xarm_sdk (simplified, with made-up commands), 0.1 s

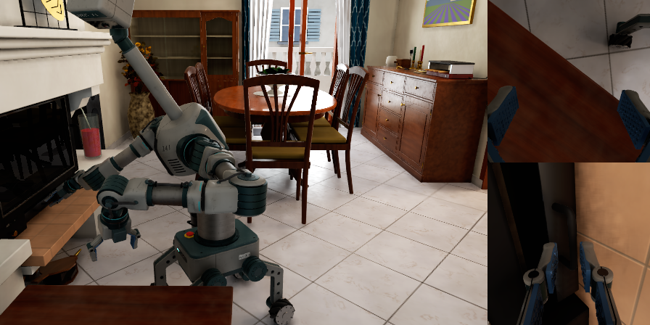R 612 -675 424, 70 -41 -58, -50 30 -81, 23. L 471 362 648, 3 -37 -93, -99 -10 1, 96. Base. Camera 593 1314 1194, -46 -83 -31, -88 48 0
right.set_servo_cartesian([612.0, -675.2, 424.0, -125.6, 0.4, -120.7])
right.set_gripper_position(203)
left.set_servo_cartesian([471.3, 361.6, 647.9, 179.6, -21.7, -83.9])
left.set_gripper_position(850)
base.move(0.0, 0.0, 0.0)

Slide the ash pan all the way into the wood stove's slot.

right.set_servo_cartesian([579.2, -656.8, 441.7, -125.6, 0.4, -120.7])
right.set_gripper_position(557)
left.set_servo_cartesian([471.4, 361.7, 647.8, 179.7, -21.6, -83.9])
